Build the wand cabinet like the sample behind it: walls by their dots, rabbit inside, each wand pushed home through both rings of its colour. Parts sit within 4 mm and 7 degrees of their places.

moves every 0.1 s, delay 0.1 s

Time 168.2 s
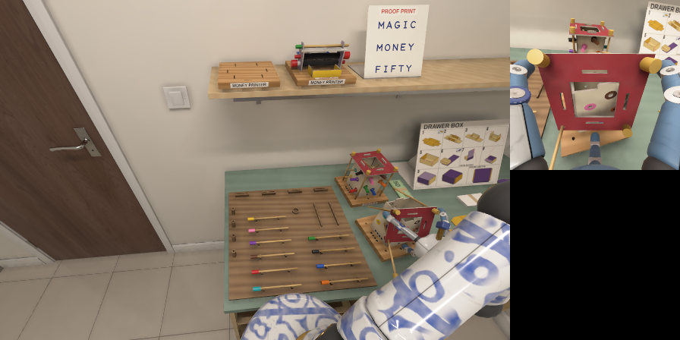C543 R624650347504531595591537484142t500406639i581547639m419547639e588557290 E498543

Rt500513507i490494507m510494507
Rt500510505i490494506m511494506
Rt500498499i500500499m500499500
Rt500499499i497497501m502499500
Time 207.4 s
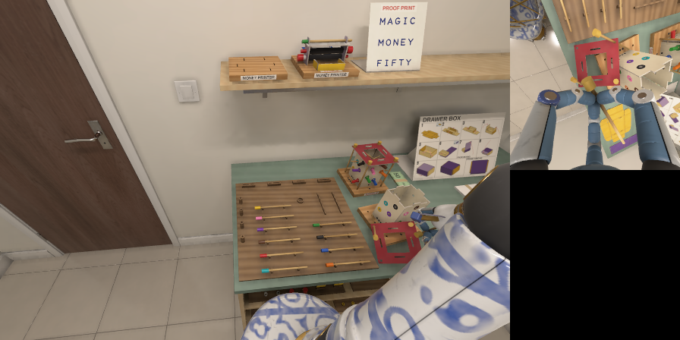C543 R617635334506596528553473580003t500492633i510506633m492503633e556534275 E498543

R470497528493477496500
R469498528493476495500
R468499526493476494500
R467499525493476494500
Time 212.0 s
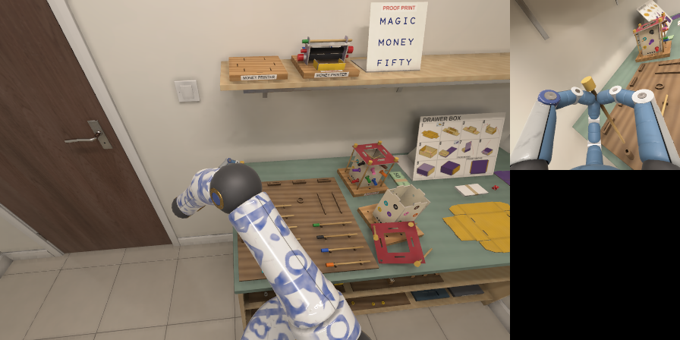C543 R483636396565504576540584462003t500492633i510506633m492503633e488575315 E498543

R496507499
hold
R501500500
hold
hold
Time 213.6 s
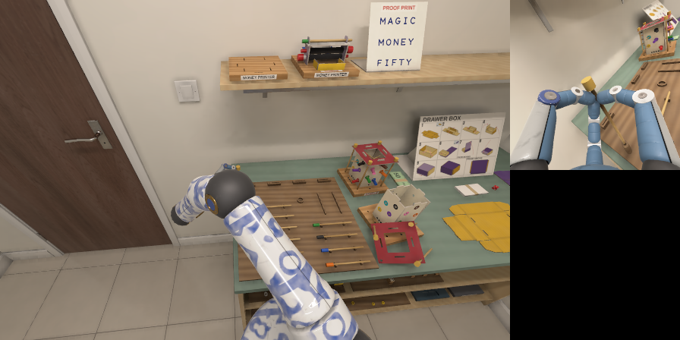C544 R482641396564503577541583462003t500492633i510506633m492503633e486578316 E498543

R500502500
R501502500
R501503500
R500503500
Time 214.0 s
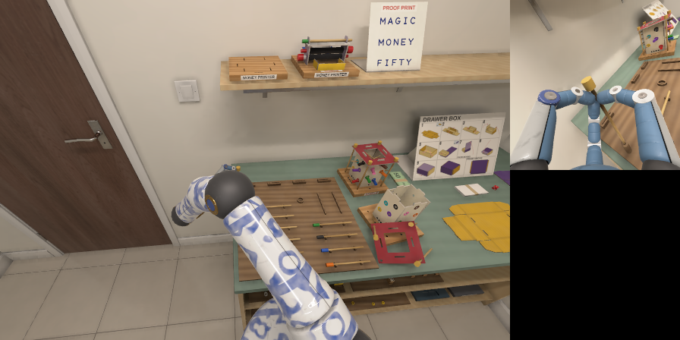C544 R482642396564503577541583462003t500492633i510506633m492503633e485579316 E498543

R500503500
R500504499
R500505499
R500505500
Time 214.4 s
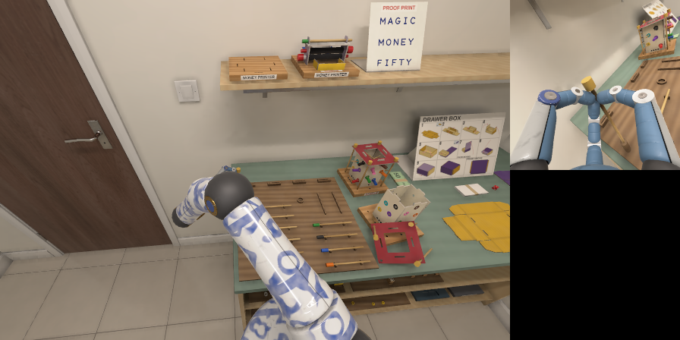C544 R482644396564503577541583462003t500492633i510506633m492503633e485580316 E498543

R500505500
R500506500
R500506500
R500505500
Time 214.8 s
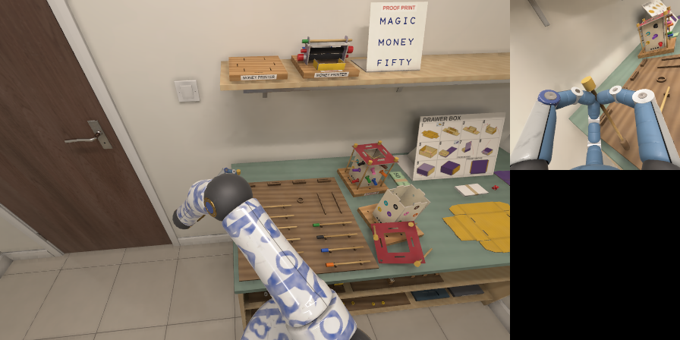C544 R482646396564503577541583462003t500492633i510506633m492503633e484582317 E498543

R500505500
R500506500
R500506500
R500505500
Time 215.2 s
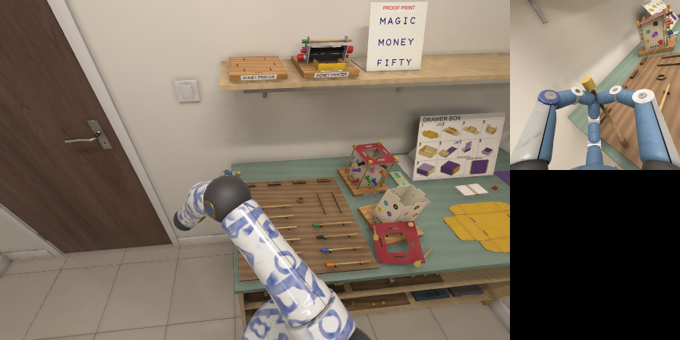C544 R482649396564503577541583462003t500492633i510506633m492503633e484584317 E498543

R500503500
hold
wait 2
Rt500501498i497498498m502501498
Rt500495499i502501499m496504499
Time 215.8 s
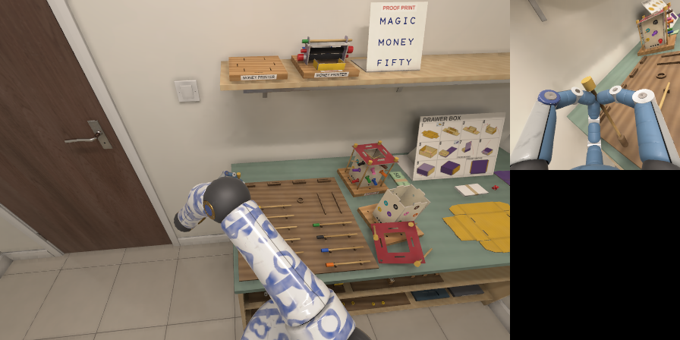C544 R482649396564503577541583462003t500492633i510506633m492503633e483585318 E498543

Rt500488500i508504500m490507500
Rt500487501i509505501m489508501
Rm491506501
Rt500496500
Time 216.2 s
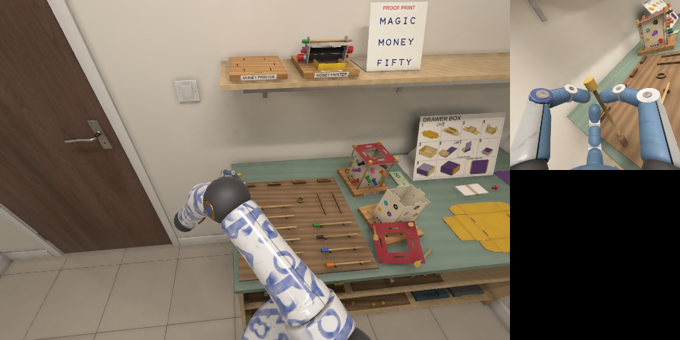C544 R482649396564503577541583462024t500480633i517510633m483509633e483585318 E498543

Ri502501500m498501500
hold
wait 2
R496500496
R490500490
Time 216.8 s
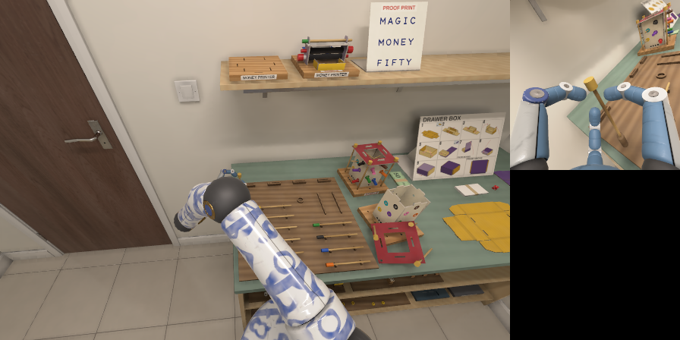C544 R482649396564503577541583462030t500477633i520511633m480511633e483585317 E498543

R486499483
R487498479
R498495477500501501500
R516491478499502503500
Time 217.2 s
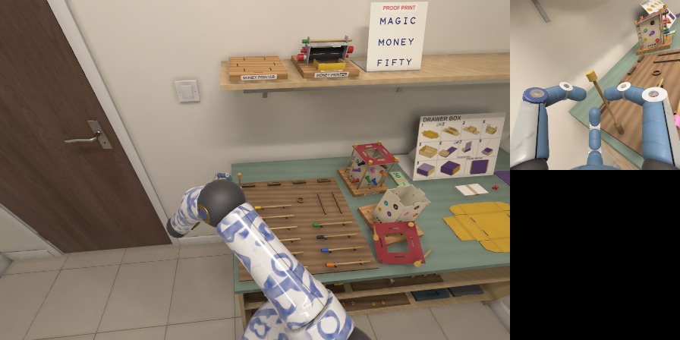C544 R476649389563503577541583462030t500477633i520511633m480511633e481582314 E498543

R531488481498503505500e520470499
R540486485498504506500
R545485488498505507500
R549486489497506509500
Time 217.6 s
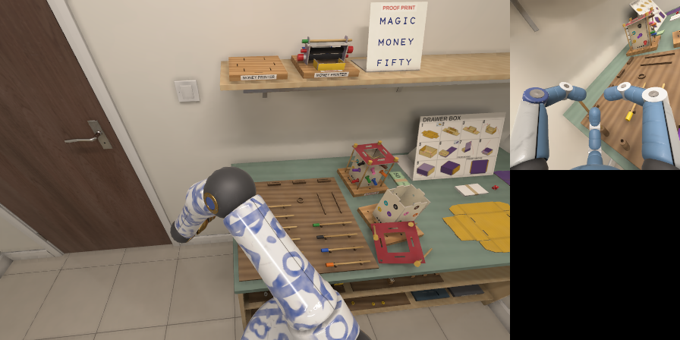C544 R490644381566510575534585459030t500477633i520511633m480511633e490568312 E498543

R552487489496507509500
R554488489496507509500
R556488490497506510500
R557488490497506509500
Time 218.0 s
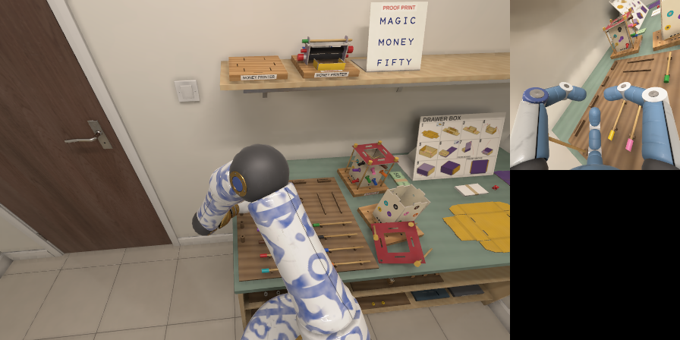C544 R512639376569523568518586453030t500477633i520511633m480511633e505553308 E498543

R557490491496506509500
R557491492496506508500
R558491493497506508500
R558492494497505508500
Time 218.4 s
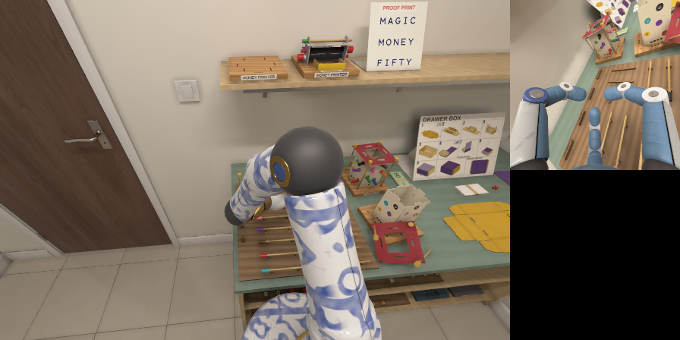C544 R537635372571535561503585448030t500477633i520511633m480511633e520543299 E498543

R557493496497505508500
R557495497497505507500
R550497498498504506500
R536498499499503505500
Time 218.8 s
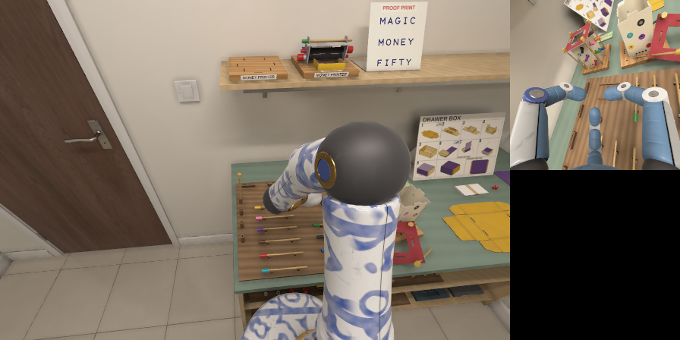C544 R562633371570545554490583445030t500477633i520511633m480511633e530537291 E498543

R522498500499502503500
hold
hold
hold
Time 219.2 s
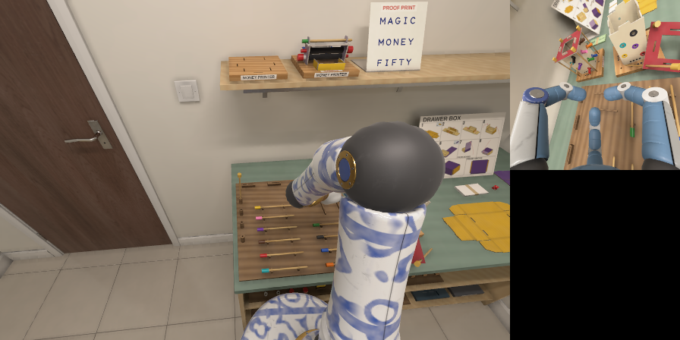C544 R570633370570549552485581444030t500477633i520511633m480511633e532537290 E498543

hold
R500500501
hold
hold
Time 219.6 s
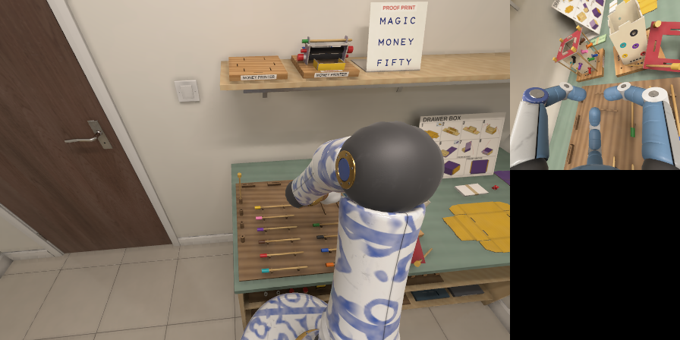C544 R570633371570549552485582444030t500477633i520511633m480511633e532537290 E498543

hold
Rt500496502i503502502m497502502
Rt500476510i520512511m480512511
Rt500444509i549528511m451528511
Rt500432498i561536499m439536499
Rt500441485i553530486m447531486
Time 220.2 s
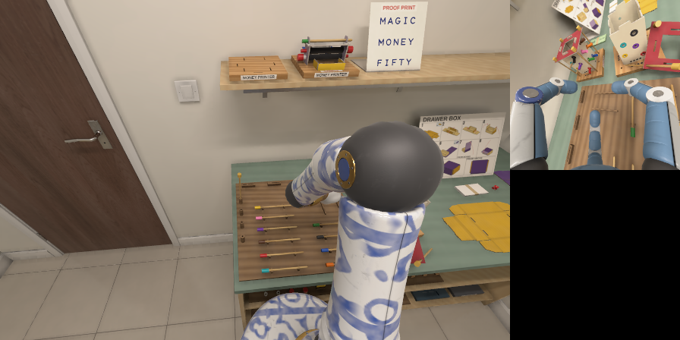C544 R570633371570549552485582444104t500439644i551529647m449529646e532537290 E498543

Ri533519482m467519482
Rt500484490
Rm493504495
hold
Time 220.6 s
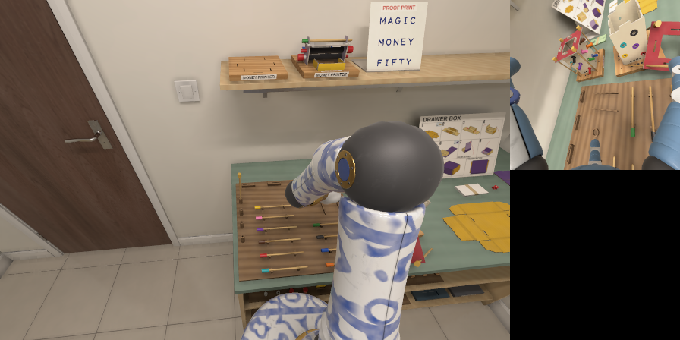C544 R570633371570549552485582444142t500392628i593553631m408553631e532537290 E498543

Rt500508506i494497504m507496505
Rt500512510i489494508m512493508
Rt500511509i489494508m510494507
Rt500511509i490494508m509495507
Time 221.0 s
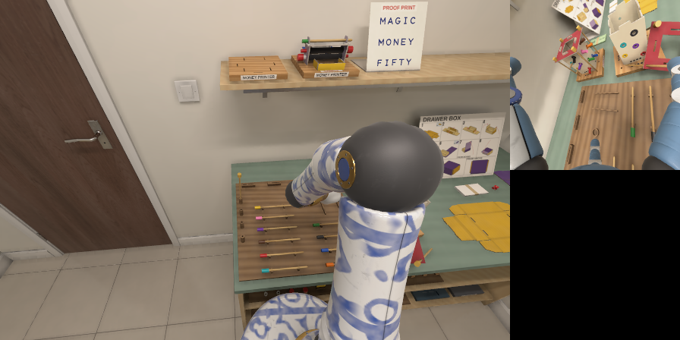C544 R570633371570549552485582444142t500400634i586550635m414550635e532537290 E498543

Rt500512508i490494507m510494508
Rt500512507i489494507m511494508
Rt500511506i490494506m512493507
Rt500508504i492495504m507496504
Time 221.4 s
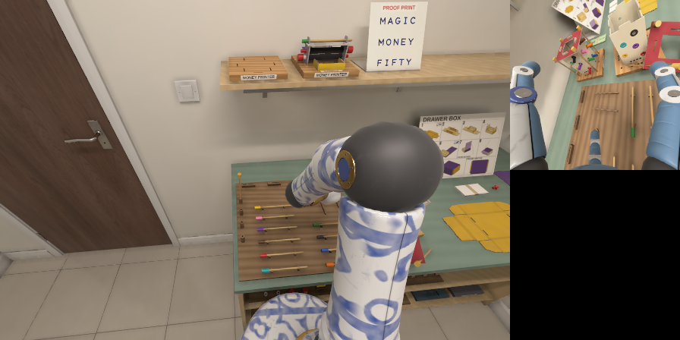C544 R570633371570549552485582444142t500414644i574543644m424544644e532537290 E498543

Rt500506502i498499502
Rt500501500i498499501m502499501
Rt500497498i493496502m507496502
Rt500497500i498499500m502499500
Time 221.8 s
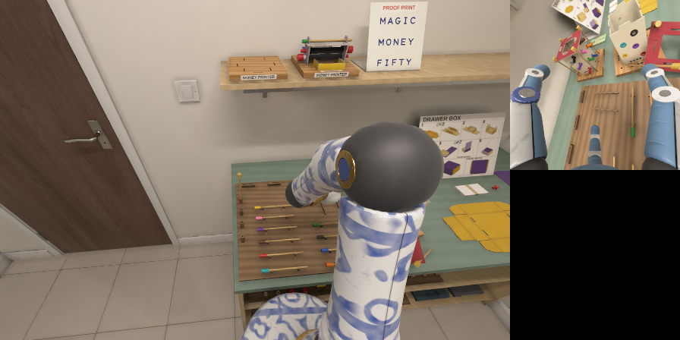C544 R570633371570549552485582444142t500420647i570540647m430540647e532537290 E498543

Rt500501501
Rt500504501
Rt500507500i497498499m504498499
Rt500511500i491495500m509495500
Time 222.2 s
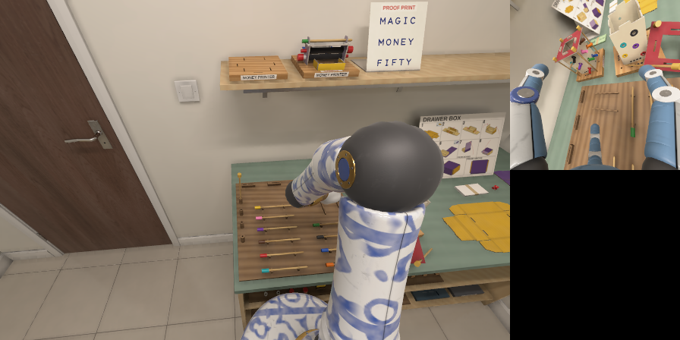C544 R570633371570549552485582444141t500421647i568539647m432539647e532537290 E498543

Rt500511500i490494500m510494500
Rt500509500i490494500m510494500
Rt500506500i491495500m510494500
Rt500505500i490494500m510494500
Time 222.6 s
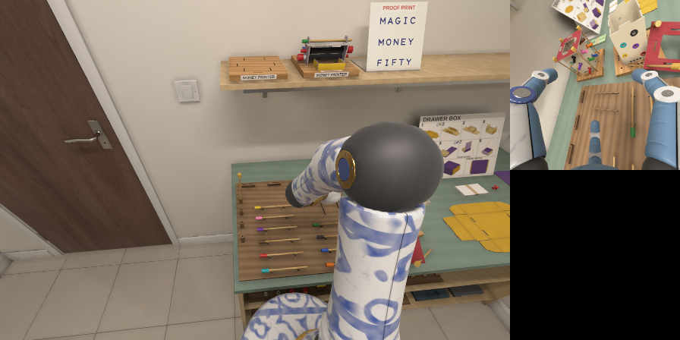C544 R570633371570549552485582444114t500434647i556532647m444532647e532537290 E498543

Rt500505500i490494500m510494500
Rt500507500i490495500m509495500
Rt500508500i496498500m504498500
Rt500509500i497498500m503498500
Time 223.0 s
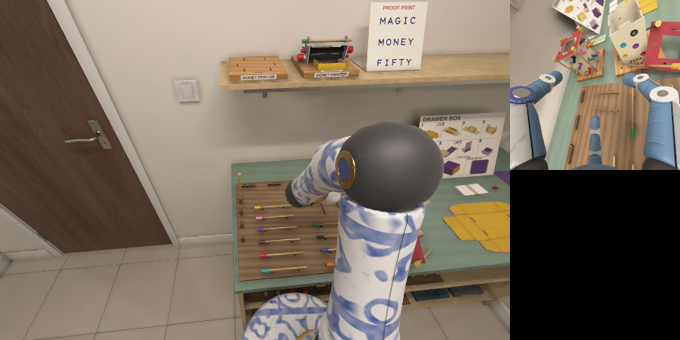C544 R570633371570549552485582444092t500441647i544526647m456526647e532537290 E498543

Rt500509500i498499500m502499500
Rt500499500i496497500m505497500
Rt500501499i491495499m509495499
Rt500503500i500500499m500499500
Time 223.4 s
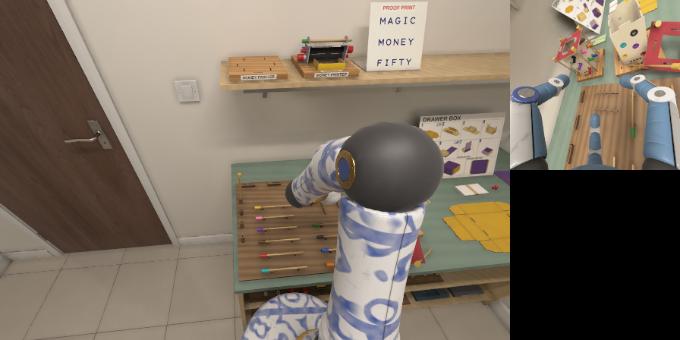C544 R570633371570549552485582444082t500448647i541524647m459524647e532537290 E498543

R506501497500500501500t500505500i497498500m503499500
R518502491499501502500t500501500i498499500m502499500
R530503485499502503500t500505499i492495500m508496500
R537505481499502504500t500510500i490494500m510494500
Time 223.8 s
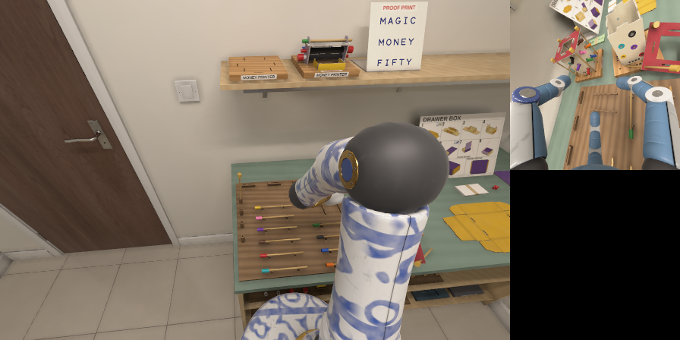C544 R575634368569550551483581443074t500451647i537521646m463521646e535536288 E498543

R540507480498503504500t500512500i490494500m510494500
R541508479498503504500t500512500i490494500m510494500
R540509480499502504500t500512500i491495500m509495500
R539511480499502504500t500512500i496498500m504498500
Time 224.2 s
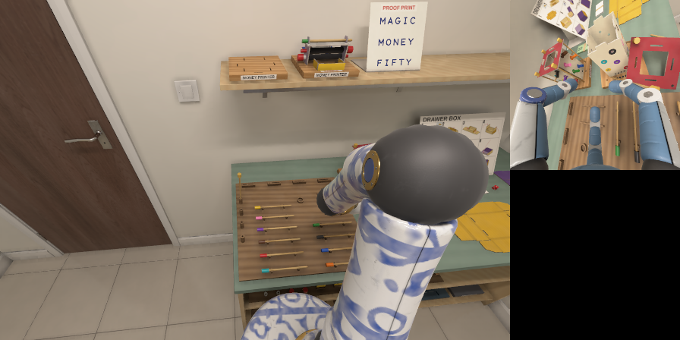C544 R592637360568555548477578443046t500465647i525514646m475515647e540535285 E498543

R537512481499502504500t500507500
R535513482499502503500t500503499i494497499m506497499
R534514483499502503500t500502500i498499500m502499500
R532514484499502503500t500503499i498499499m502499499
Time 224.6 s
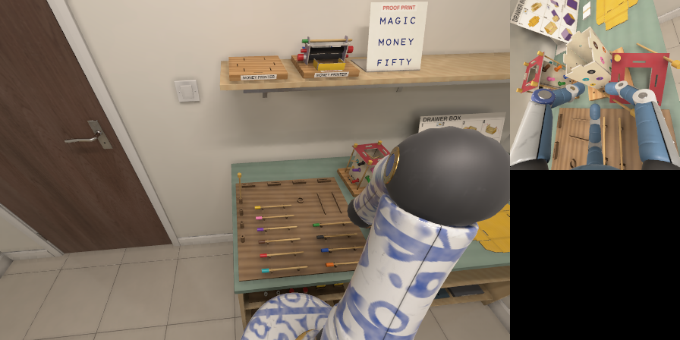C543 R608642352566560545471576442032t500474646i520512646m480512646e546536287 E498543

R528513486499501502500t500506499i495497498m505497498
R524511488499501501500t500499500i500500501m500499500
R516508491499501501500t500502499i497498499m503498499
R507504496t500499501i503502501m497502501
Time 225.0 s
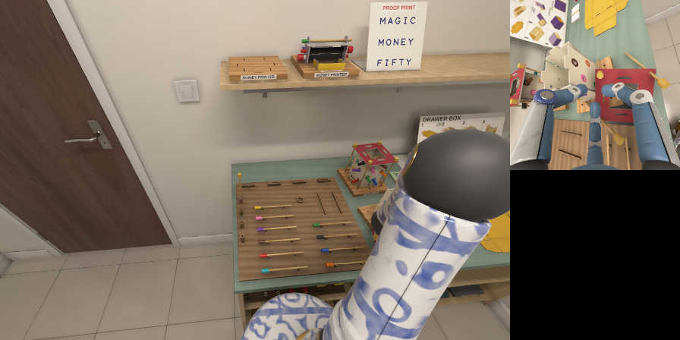C544 R620648346565562543468574441026t500477646i518510646m483510645e553538289 E498543

R501501499i502501501
hold
hold
R505504503500500501500t500501500i499499500
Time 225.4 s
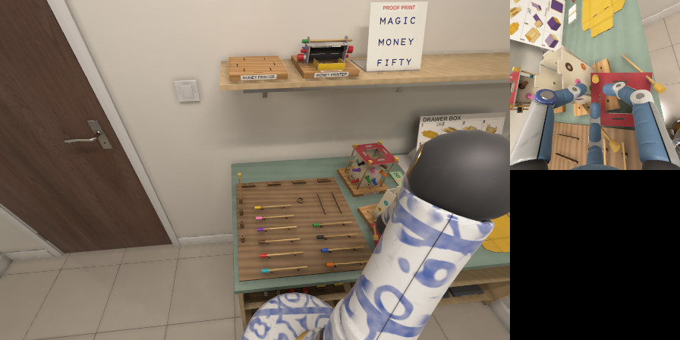C544 R620649345565563542467574441030t500477647i520511647m480512646e553538289 E498543

R510509506500499503500t500504499i494497498m504497499
R512511508499498504500t500502500i498499500m501499501
R512511507499499504500t500501500i498499499m501499500e516507505
R512510506499499503500t500504499i495497498m505497498e518507503
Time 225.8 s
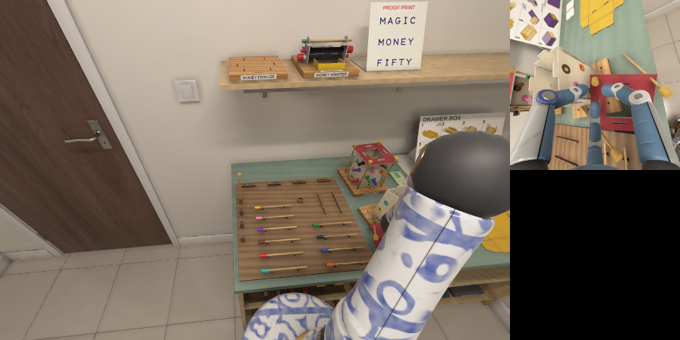C544 R624652348562566543465572440024t500480646i517510646m482510646e558541292 E498543

R510508506499499503500t500500501i501501500m501500500e517506500
R506505504t500499500i502501501e511504499
Re504501500
Rt500499500
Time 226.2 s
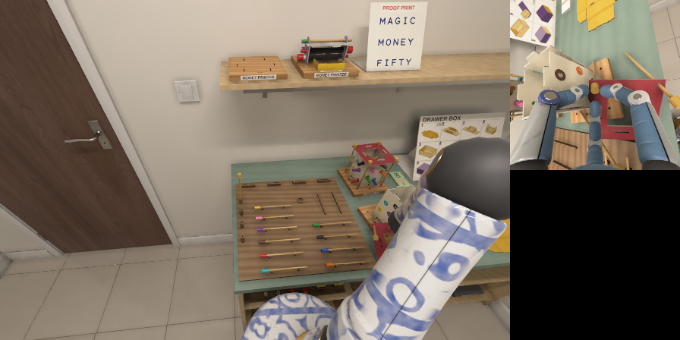C544 R628656350559568542463570439023t500480646i517510646m483510646e563543292 E498543

hold
R501501500
R503503502500499500500
R504505504
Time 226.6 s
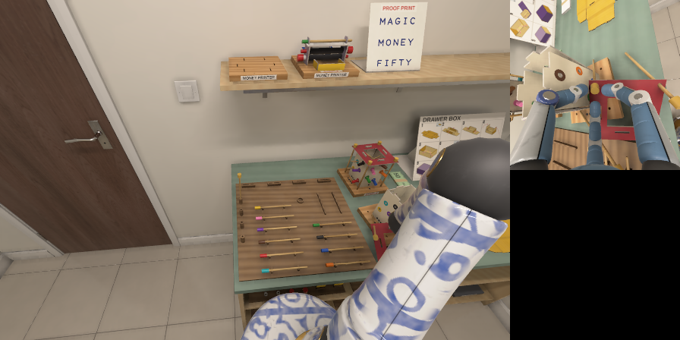C544 R628656350559568543463570439024t500479647i517510646m483510646e564543292 E498543

R505506504e510506502
R506505504e511506500
R504503502
hold
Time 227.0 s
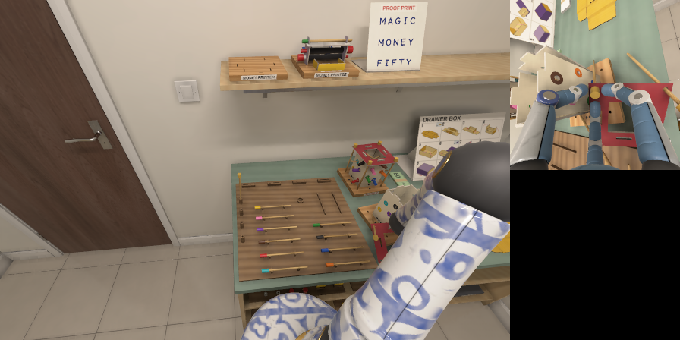C543 R630658352559568543463570439024t500479647i517510646m483510646e567545293 E498543

R500500500m499501501
Rt500503500i498499500m500500501
Rt500505500i496498500m503499501
Rt500505500m503499501
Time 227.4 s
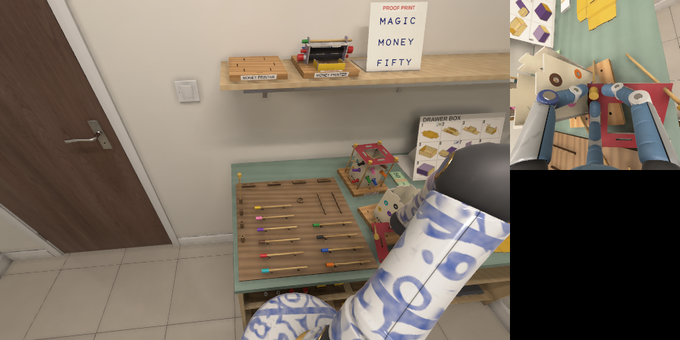C543 R630658352559568543463570439022t500481647i517510646m484509646e568545293 E498543

Rt500505500i496498500m504498500
Rt500505500i496497500m504498500
Rt500499500i498499500m504497500
Rt500499499i501500499m504498500
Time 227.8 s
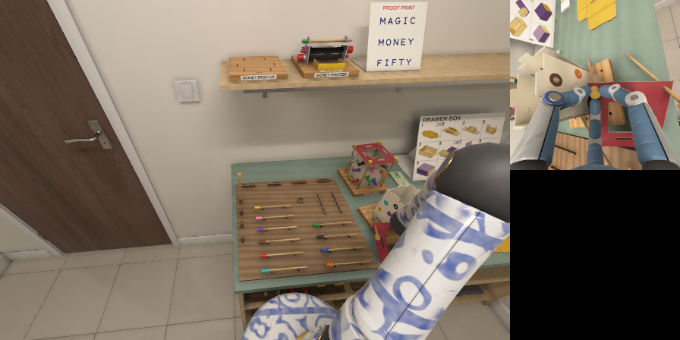C544 R630658352559568543464570439013t500485647i513508647m488507647e568545293 E498543

Ri501500499m504497500
Rm505497500
Ri499500500m501499500
Rt500506498i494496497m505497496
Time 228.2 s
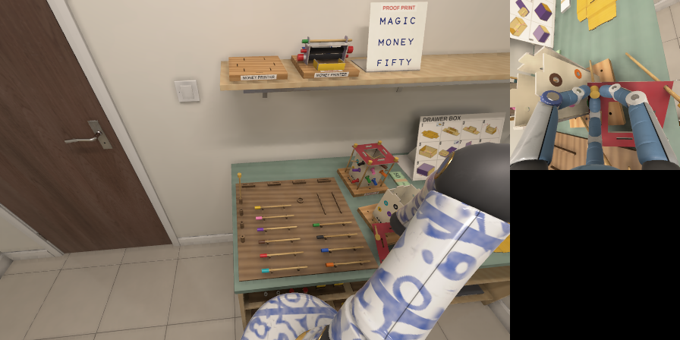C544 R630658352559568543464570439012t500483646i514508646m492505647e568545293 E498543

Rt500510496i489493494m509495493
Rt500511495i487492493m512493492
Rm511493493
hold
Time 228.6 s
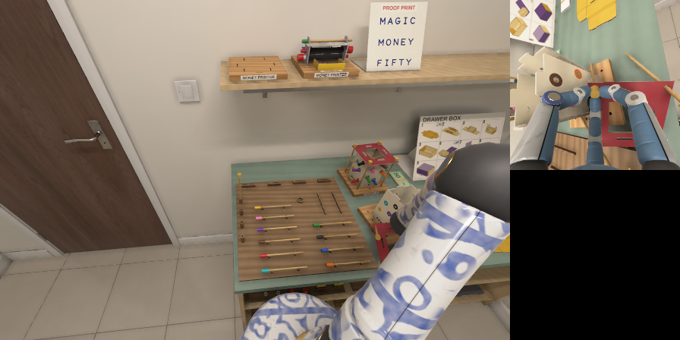C544 R630658352559568543464570439009t500485646i512508646m493504646e568545293 E498543

hold
R497497498500501499500m510494493
R493494496499502499500
R491493495498503499500
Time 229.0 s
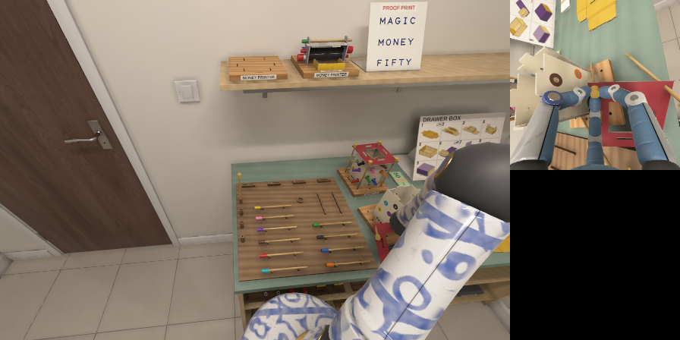C544 R630658351560568542464571439009t500485646i512508646m493504645e565544293 E498543

R492493496498503499500i489491494m510494494
R493493497498503499500
R493493497497503499500
R492492498496503499500
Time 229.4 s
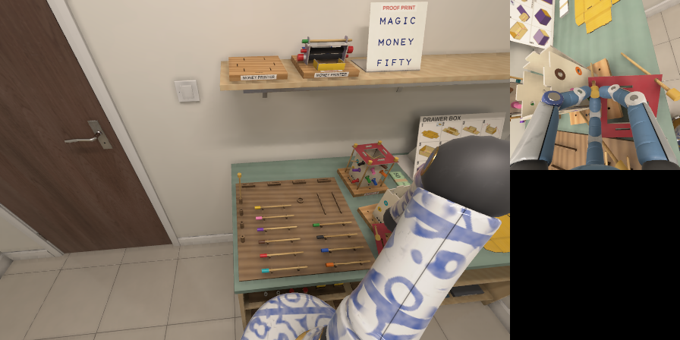C543 R626655349563568538462569439009t500485646i512508646m493504646e559542293 E498543

R492492499496503500500
R492492499496503501500
R493491499496503501500
R493491499495504501500
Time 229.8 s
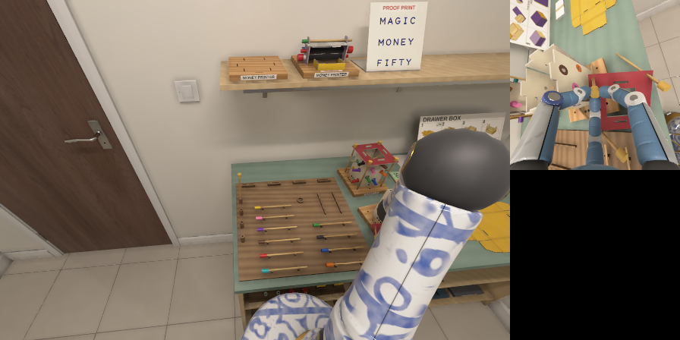C544 R623651349564570532459566437009t500485646i512508646m493504645e552540293 E498543

R493491500496505502500
R494491501497505503500t500510495i488490492m510493493
R495491501498506503500i489490493m509494494e489498500
R495491501499507504500e492498499
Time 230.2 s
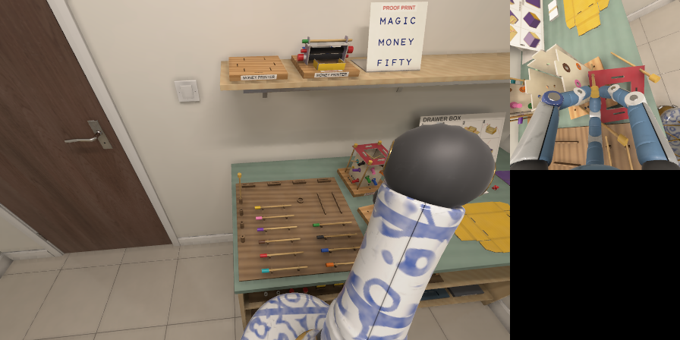C543 R620647349563574524453561436009t500485646i512507646m493504645e546539293 E498543

R494491502500507505500
R495491501501508505500
R496491502502509505500
R496491502503509506500
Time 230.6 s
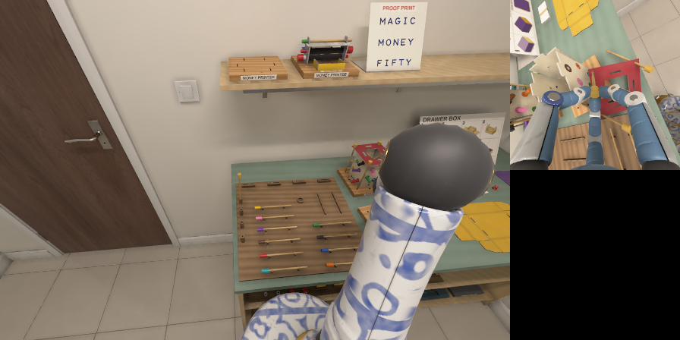C543 R618643349561578518442558443009t500485646i512507646m493504645e546538291 E498543

R497490502503509506500
R498489501503509506500
R497489502504509506500
R497489502504510506500
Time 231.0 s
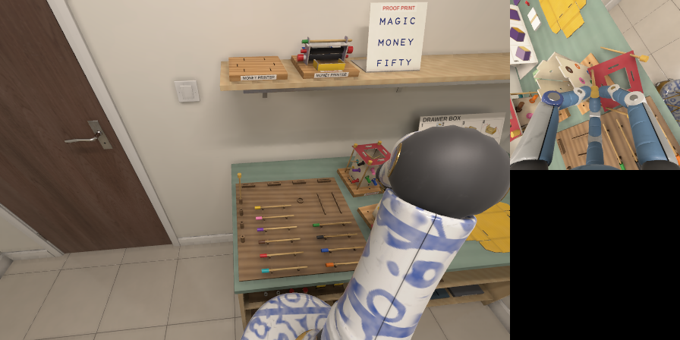C544 R616639350556582514430555454009t500485646i512507646m493504645e547537288 E498543

R498488501504510506500
R499488502504509506500
R500487501504509506500
R500488500504510507500
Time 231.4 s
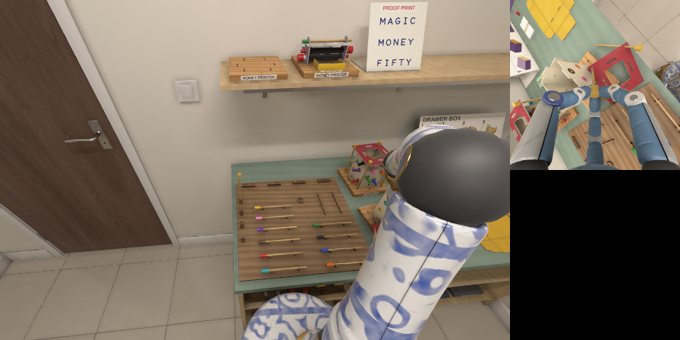C543 R615634351550586511420551468009t500485646i512507646m493504645e548536285 E498543

R501488500505510507500
R502487500505510507500i489489492m508494495
R502487500505509507500
R502487500505509507500
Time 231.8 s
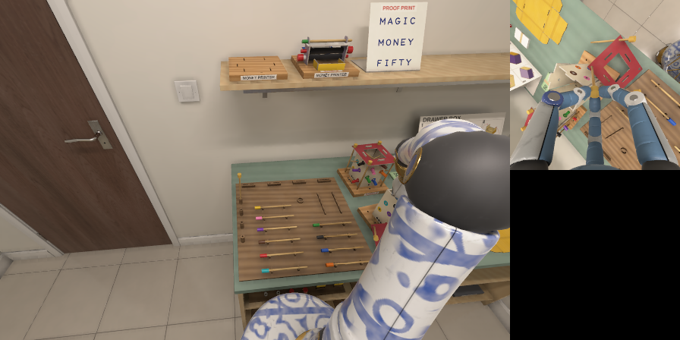C544 R615629351542590511411544484009t500485646i512507646m493504645e549535283 E498543

R503487499504510507500
R503487499504510506500
R503487499504509506500
R502486499504509506500
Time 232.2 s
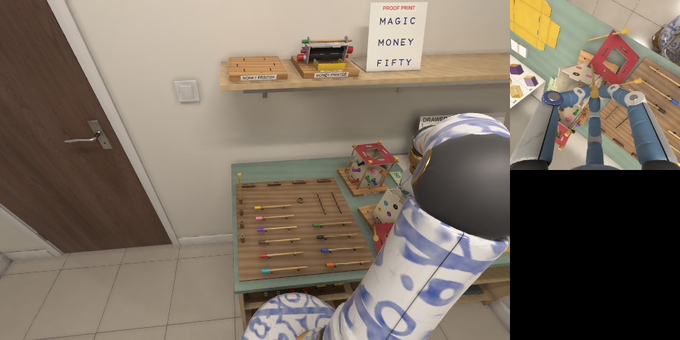C544 R616623350535593511406535500009t500485646i512507646m493503645e550535282 E498543

R502486499504509505500
R501486499503509505500
R501487499503508504500
R501492500502505503500
